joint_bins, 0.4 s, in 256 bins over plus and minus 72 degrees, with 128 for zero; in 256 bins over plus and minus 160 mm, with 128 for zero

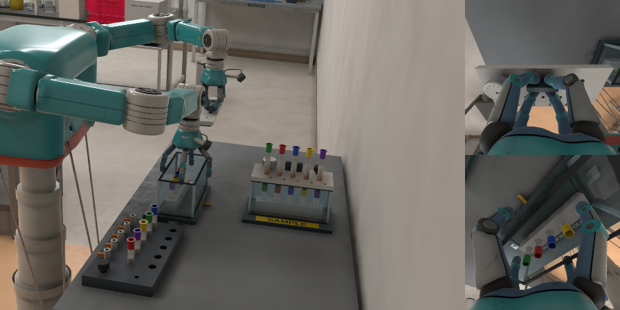R joints 85 27 -79 92 -94 83 87, 428 -27 921, 0 1 -100, -100 9 0, 114, tips 0 -61 123, 69 0 124, 0 67 123, -69 0 124. L joints 80 66 -67 101 -84 92 2, 469 286 1021, -1 0 -100, 64 -77 -1, 13, tips 0 13 122, 14 0 122, 0 -14 122, -13 0 122. Torso joints 458. Base. Camera 564 -1541 1555, -1 93 -36, 100 4 8

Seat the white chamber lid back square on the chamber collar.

131 130 131 129 132 131 128 244 128 126 128 128 128 128 128 128 128 128 128 128 128 128 128 128 128 128 128 0 128 128 128 128 128 128 128 128 128 128 128 128 128 128 128 128
